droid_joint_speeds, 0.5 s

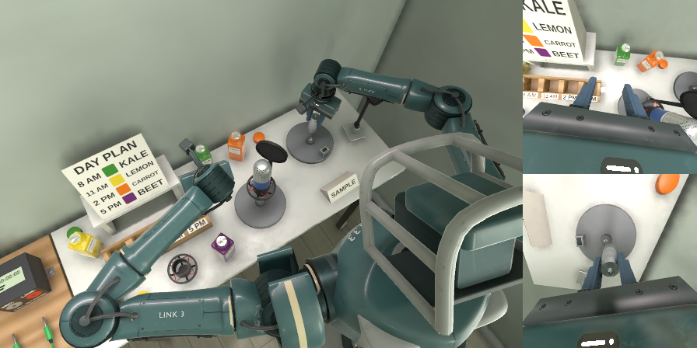R joints 90 14 -99 65 -86 82 -79, 558 -65 128, 0 1 -100, 77 64 0, 27. L joints 131 81 -120 140 -110 81 68, 397 316 258, 54 13 -83, 15 -99 -5, 48. Torso joints 344. Base. Camera 3 292 1040, 41 -14 -90, -28 -96 2

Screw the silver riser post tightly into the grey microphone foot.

[-0.09, 0.03, -0.05, 0.08, -0.07, -0.10, 0.07, 0.82, 0.00, 0.00, 0.00, 0.00, 0.00, 0.00, 0.00, 0.56, 0.000, 0.000, 0.000, 0.000]
